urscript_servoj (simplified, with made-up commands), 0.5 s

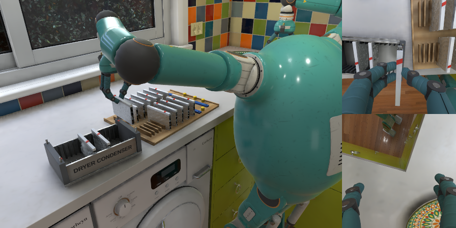R joints 72 105 -36 125 -63 99 -166, 311 -348 201, 1 1 -100, 84 54 1, 126, tips 0 -75 146, 12 74 147, -12 74 147. L joints 104 123 -84 115 -70 97 -68, 284 496 184, 0 0 -100, 14 -99 0, 5, tips 0 11 145, 12 -11 146, -12 -11 147. Torso joints 476. Base. Camera -514 767 525, 77 -46 -45, -52 -85 -3
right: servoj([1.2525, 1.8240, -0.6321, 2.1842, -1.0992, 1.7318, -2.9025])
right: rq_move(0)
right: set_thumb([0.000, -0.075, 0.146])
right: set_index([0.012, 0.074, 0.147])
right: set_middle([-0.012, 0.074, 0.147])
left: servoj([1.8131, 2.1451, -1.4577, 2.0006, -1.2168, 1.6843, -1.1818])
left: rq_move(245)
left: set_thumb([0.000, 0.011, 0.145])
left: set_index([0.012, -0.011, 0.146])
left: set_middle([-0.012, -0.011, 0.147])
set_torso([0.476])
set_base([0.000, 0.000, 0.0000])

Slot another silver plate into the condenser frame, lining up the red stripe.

left: servoj([1.8032, 2.1568, -1.4572, 1.9851, -1.2289, 1.6843, -1.2247])
left: rq_move(255)
left: set_thumb([0.000, -0.001, 0.140])
left: set_index([0.012, -0.001, 0.143])
left: set_middle([-0.012, 0.000, 0.142])
